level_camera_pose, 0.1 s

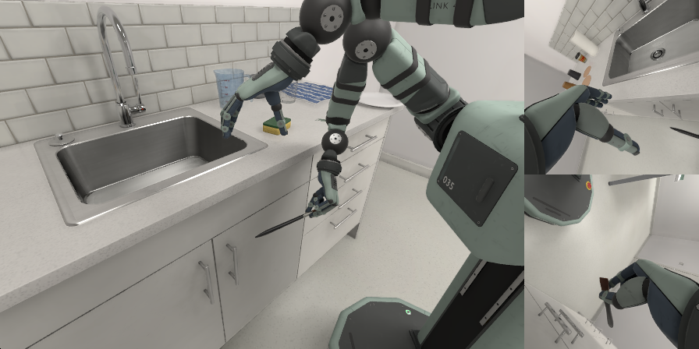R 139 462 537, -65 75 -13, 46 25 -85, 0, tips 13 31 104, 14 46 105, 5 38 53, -8 36 47. L -9 180 434, 0 100 0, 100 0 -4, 81, tips 13 10 103, 18 -89 104, 3 -89 105, -11 -90 102. Camera 1263, 1 54 84, 100 -1 0
R535616384435575487546525415000t500500500i500500500m500500500r500500500 L498545359500600500600500496081t500500500i500500500m500500500r500500500

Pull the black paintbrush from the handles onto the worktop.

R536602387440577478551516415000t502509497i501491497
